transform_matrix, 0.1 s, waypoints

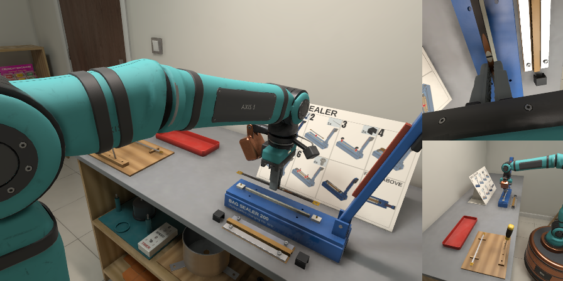R 576 -239 116, 0 0 -100, -96 28 0, 7. Base. Camera -42 -281 518, 85 32 -42, 36 -93 2
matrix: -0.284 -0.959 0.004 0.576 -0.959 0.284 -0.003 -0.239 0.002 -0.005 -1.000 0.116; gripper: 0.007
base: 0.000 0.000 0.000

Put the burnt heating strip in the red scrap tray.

matrix: -0.283 -0.959 0.002 0.595 -0.959 0.283 -0.009 -0.215 0.008 -0.005 -1.000 0.121; gripper: 0.000
base: 0.001 0.001 0.000
